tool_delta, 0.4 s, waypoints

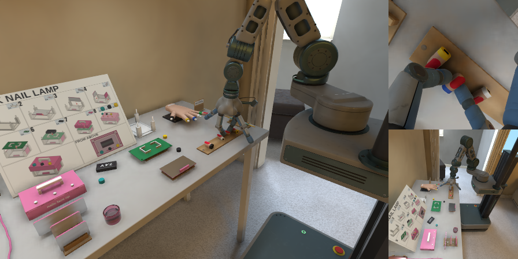R 126 445 827, -5 100 5, -76 -1 -65, 12, tips 0 -16 156, 124 0 138, 0 16 157, -123 0 139. Base. Camera 468, -1 46 89, 100 3 0

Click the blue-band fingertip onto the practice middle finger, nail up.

R500500500500500500488t500529479i489500509m500457463r511500509 B500500500
